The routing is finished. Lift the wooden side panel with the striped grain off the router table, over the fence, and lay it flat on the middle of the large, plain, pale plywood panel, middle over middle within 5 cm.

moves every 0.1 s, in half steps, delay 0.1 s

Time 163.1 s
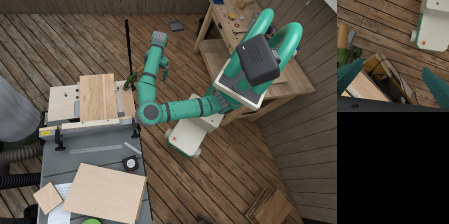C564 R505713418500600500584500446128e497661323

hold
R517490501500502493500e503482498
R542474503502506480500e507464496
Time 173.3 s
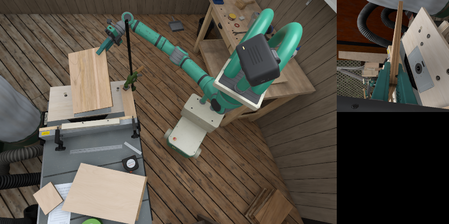C564 R415697434443537427523593530012e542695448

hold
hold
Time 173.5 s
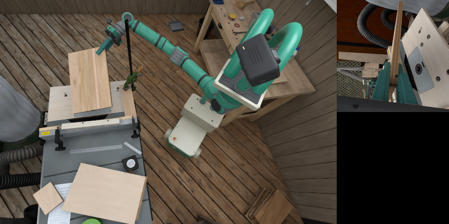C564 R415697433442537427523593529012e543696448

hold
R500496500490500503500
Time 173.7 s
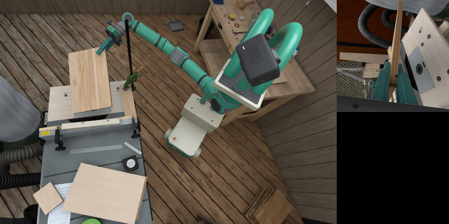C564 R415697433442537427523593529012e543696448

R500484496
R500464488495498503500
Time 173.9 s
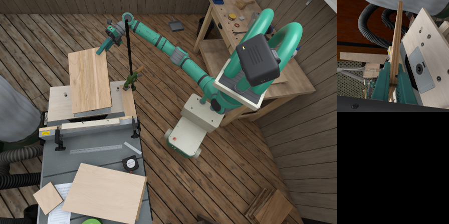C564 R415697433442536427522593528012e543696448

R500444481
R502436476497496502500
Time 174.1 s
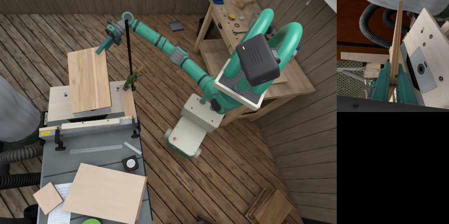C564 R415693432442536427522593529012e542694448

R500426469498496504500
R502416464498496504500
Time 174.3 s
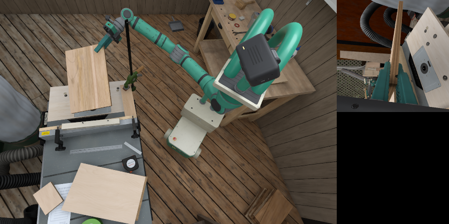C564 R415687430443538427522593531012e542690448

R503406458499496503500
R506398452502494503500
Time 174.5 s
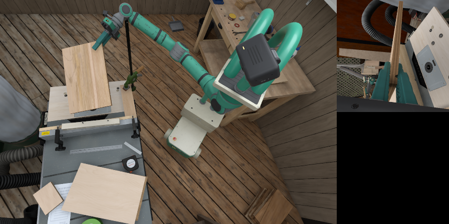C564 R415678426444539427521592533012e541685448

R506396445502494503500
R508396444500496504500
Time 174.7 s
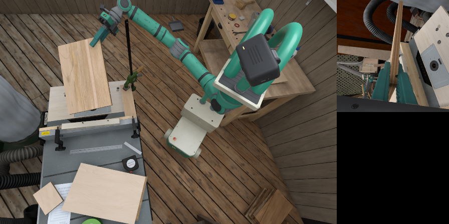C564 R416665419446543427520590538012e538674447

R511398437499496503500
R514402431501494502500
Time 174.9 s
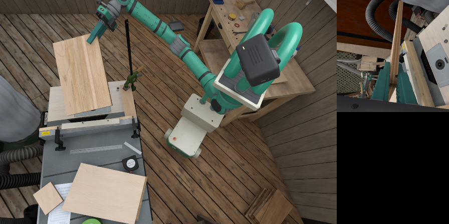C564 R417657415447544428519589541012e538671447

R516410422501494502500
R517416415499496503500
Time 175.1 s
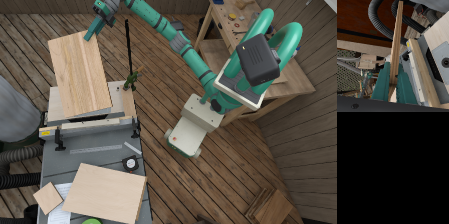C564 R419646407449547428519588544012e537663445

R518428410499496503500
R519440400499492503500
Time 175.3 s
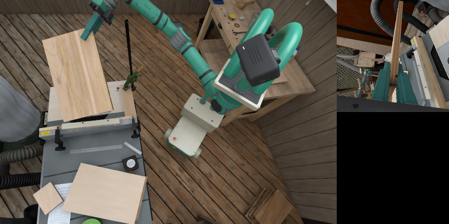C564 R421637398450549429518587546012e536658444

R518456391498492501500
R518470386497492499500
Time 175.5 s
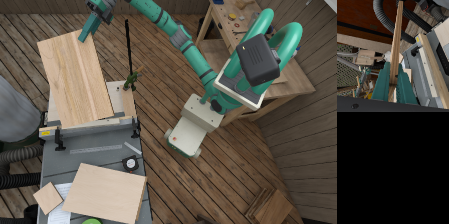C564 R423631387451551429517585549012e535653442

R518484386496492500500
R519498384496490500500
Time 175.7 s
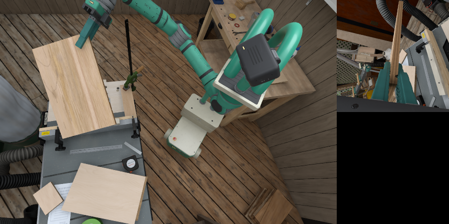C564 R425628374453552429516584551012e533650439

R517512385495488499500
R515524386493486497500
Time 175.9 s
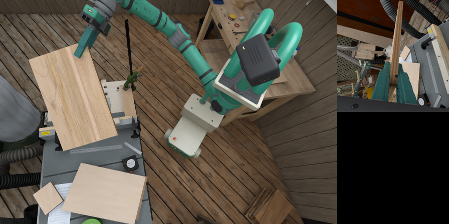C564 R427628361455553428515584552012e531649438

R510536392492484498500
R506546394492484498500
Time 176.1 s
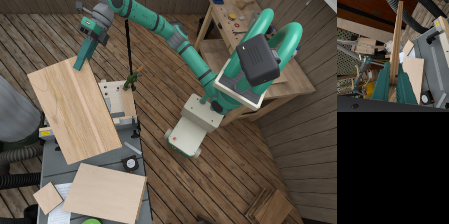C564 R428631349460553426513584553012e528650435

R501556397491482496500
R502562403491480496500
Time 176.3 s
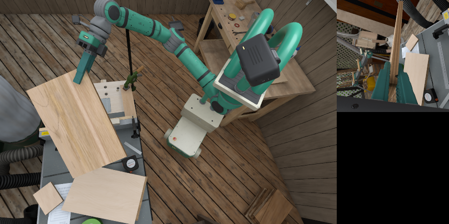C564 R429637337465553423511584553012e523653431

R498572410490480495500
R493576415487480494500
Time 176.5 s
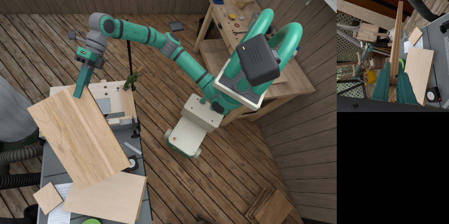C564 R429644326472553420508584553012e518658427

R491582424487480494500
R492588428487480494500
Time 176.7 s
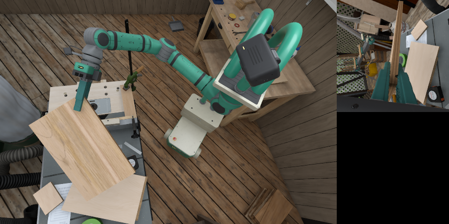C564 R428653316480552417505585552012e513664422

R492588432484480493500
R491592435485480490500
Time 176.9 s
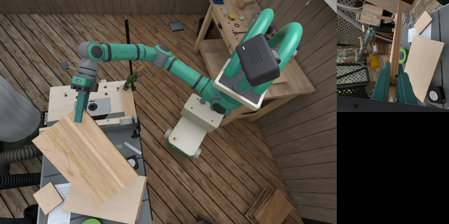C564 R427666306489550414502587550012e506676413

R491592438486482488500
R493594439486484488500
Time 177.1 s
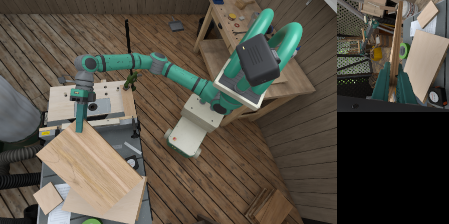C564 R426674301497548412501588548012e504679410

R494592440486484488500
R497590441486484488500
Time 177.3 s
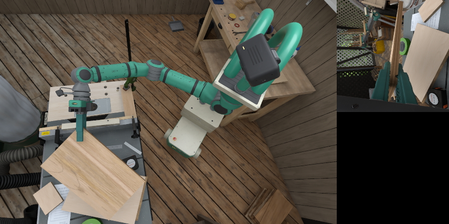C564 R426685294505545411502589545012e501686403

R498584445488486488500
R499576452488490488500
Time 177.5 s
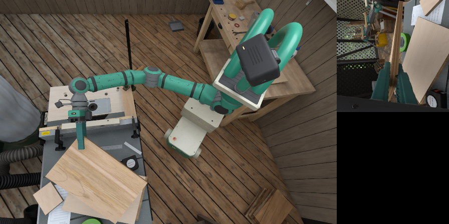C564 R425696288513542410502590543012e499692395

R500566458488490488500
R501558462490492487500
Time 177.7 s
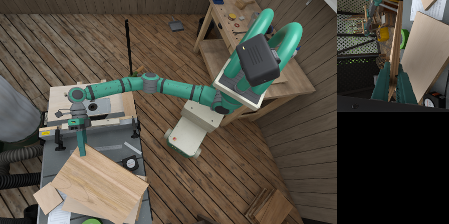C564 R425705282519540410502591541012e497696388

R504548467493494488500
R503538475491496489500
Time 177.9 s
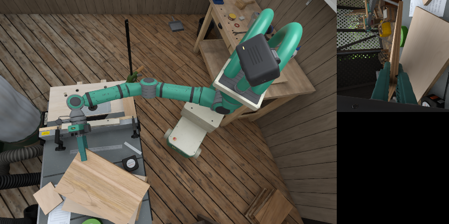C564 R425712278524538411504592540012e496699381

R504524484492496491500
R502508492
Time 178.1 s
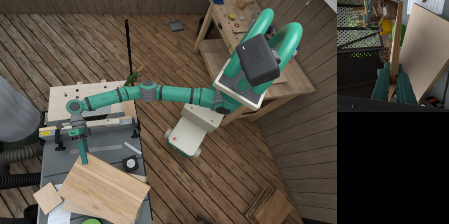C564 R425717275527536411506592539012e495701377

hold
hold
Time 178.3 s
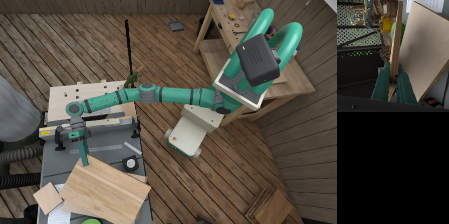C564 R426719274527536411506592539012e495701375

R502494499493500492500
R502494499493500492500
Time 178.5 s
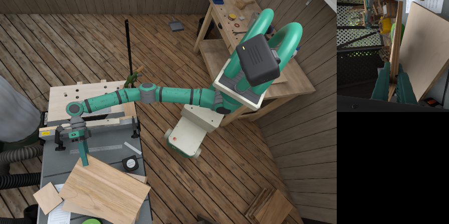C564 R425719274527536411506592539012e495701375

R502494499493500492500
hold
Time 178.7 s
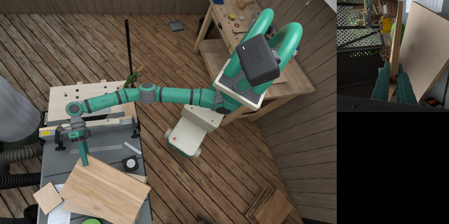C564 R426719274528536411507592539012e495701375

hold
hold
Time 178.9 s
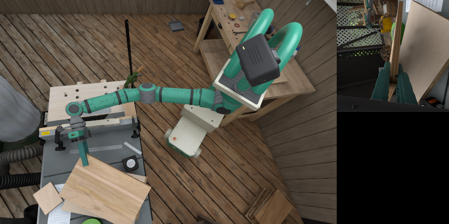C564 R426719274528536411508592539012e495701374

R503494501494498494500
R502492499
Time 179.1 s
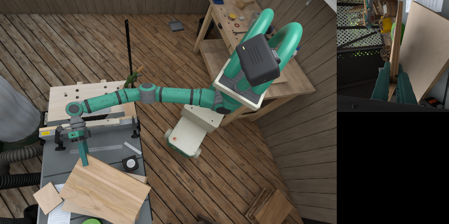C564 R426719274528536411508592540012e495701375

hold
R500494500492502495500
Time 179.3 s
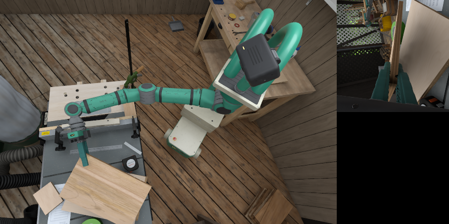C564 R426719274529536411507591540012e494700373

hold
hold
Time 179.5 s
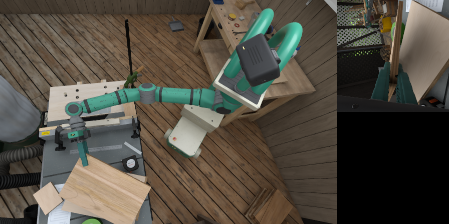C564 R425719274528536411508592540012e495700374

R503510498
R501528497
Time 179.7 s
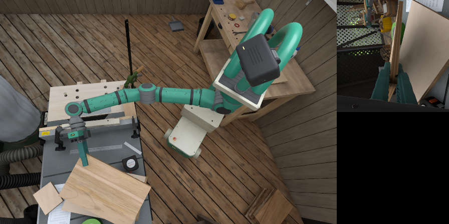C564 R426719274529536411507592539012e495700374

R501536497
R502532496
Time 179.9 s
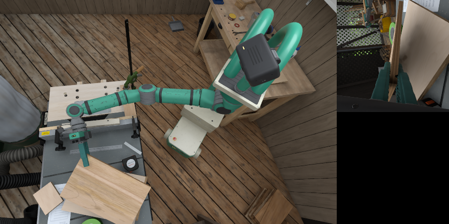C564 R425723274529536411507592539012e495702373

R502526499
R502518499491500493500
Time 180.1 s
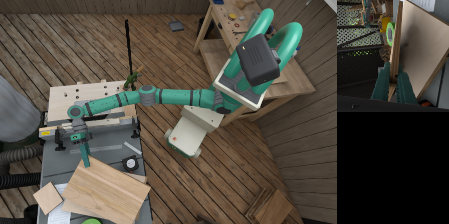C564 R425727273528536411507592539012e495704373

R502506499
hold
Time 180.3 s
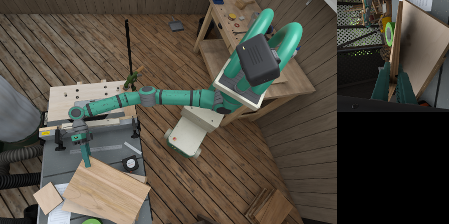C564 R425730273529535411508592538012e496705372

R502494499495500496500
hold
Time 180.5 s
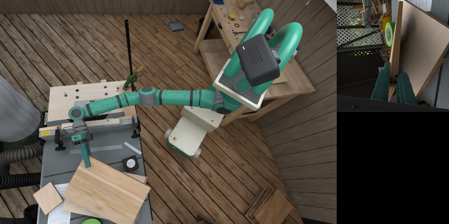C564 R425729273529535411508592539012e496705372

R502498499500500500540
R502498499500500500540
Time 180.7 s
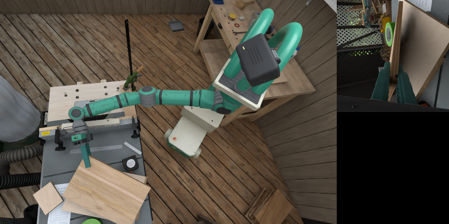C564 R426729273529535411508592539012e496705372

R501500502499500498540
R501500502499500498540
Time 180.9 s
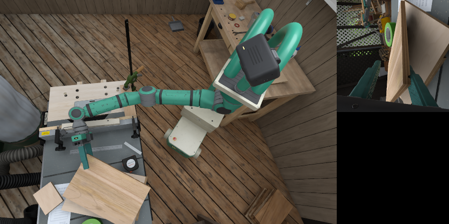C564 R426729273528536411507592539055e496705372

R500500500500500500540
R500500500500500500535
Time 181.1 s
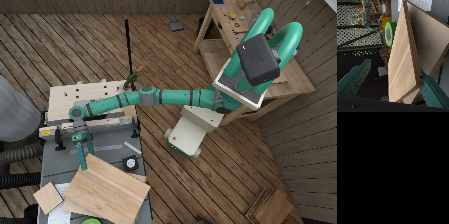C564 R426729273528535411508592539105e496705372

R500498500
hold
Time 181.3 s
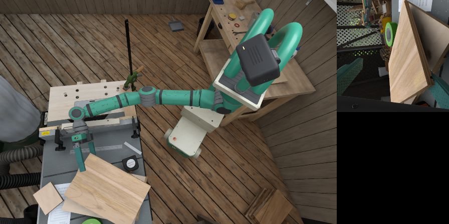C564 R426729273528535411508592538128e496706372

R500500500503500501500
R496504498507504503500
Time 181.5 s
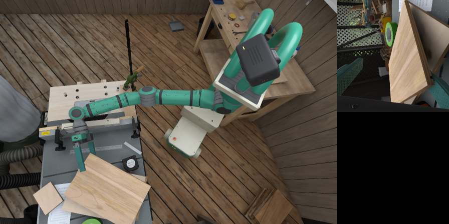C564 R426729273528535411508592539128e496706372

R492508495513510506500
R492512495516512507500
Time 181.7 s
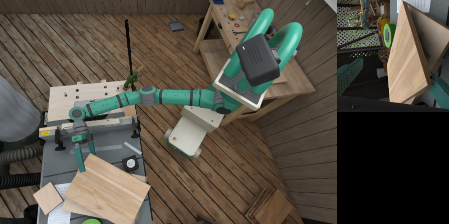C564 R425730273526538411507591541128e496705373

R491518493519514508500
R491522493519514508500
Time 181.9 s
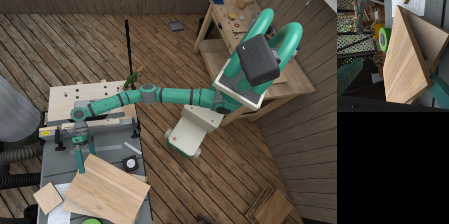C564 R424732272521544413507588547128e496705376

R491522496519514508500
R489524497519514508500
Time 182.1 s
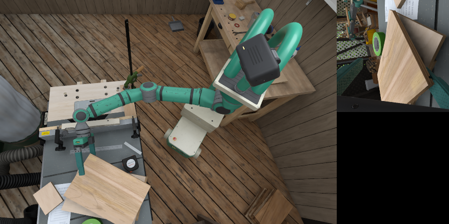C564 R423735271515551415507585552128e497705379

R490526499518512510500
R493528500518512510500
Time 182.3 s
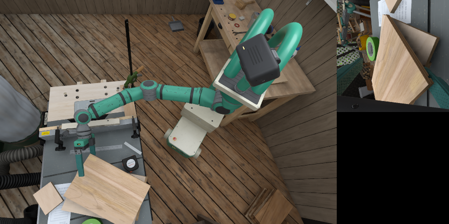C564 R422738271509557418507581557128e497704381

R490530503519514508500
R492530510517514506500
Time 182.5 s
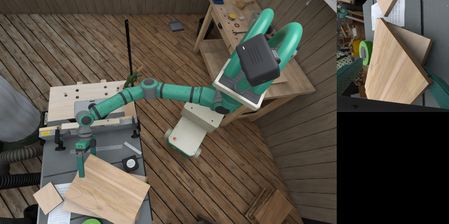C564 R421742271501564423508577564128e497702384

R493526516519514508500
R496520528516512507500
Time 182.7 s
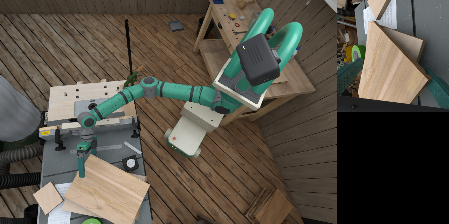C564 R420745272497567426509574567128e497701385

R498514536513510506500
R499506538509506504500
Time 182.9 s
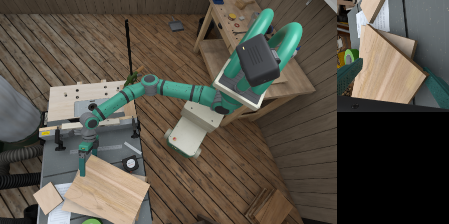C564 R420747275492571430510570570128e498700388

R503498533
R506498529
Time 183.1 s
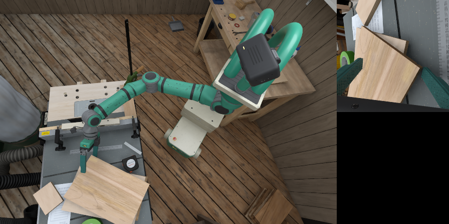C564 R420747280490573432511569572128e499698392

R505490527
R504474526
